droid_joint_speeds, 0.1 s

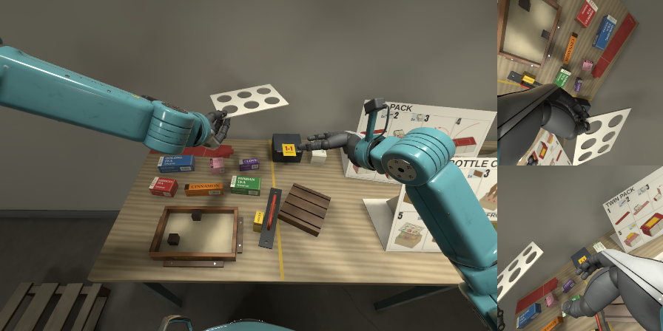R joints 25 35 -19 130 34 -78 114, 486 -147 316, 38 82 -43, 72 -55 -42, 56, tips 15 11 125, 24 82 125, 6 82 125. L joints 117 27 -128 116 33 -45 -79, 557 64 344, 92 -39 -1, 1 0 100, 0, tips 15 -38 124, 23 -52 125, 6 -52 125. Torso joints 433. Base. Head 0 48. Camera 111 0 649, 67 0 -74, 0 -100 0

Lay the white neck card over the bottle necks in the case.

[-0.04, 0.26, -0.11, 0.05, 0.07, 0.22, -0.52, 0.42, 0.000, 0.000, 0.000, 0.000, 0.000, 0.000, 0.000, 0.000, 0.000, 0.00, 0.00, 0.00, 0.00, 0.00, 0.00, 0.00, 1.00, 0.000, 0.000, 0.000, 0.000, 0.000, 0.000, 0.000, 0.000, 0.000, 0.000, 0.000, 0.000, 0.00, 0.00, 0.00]
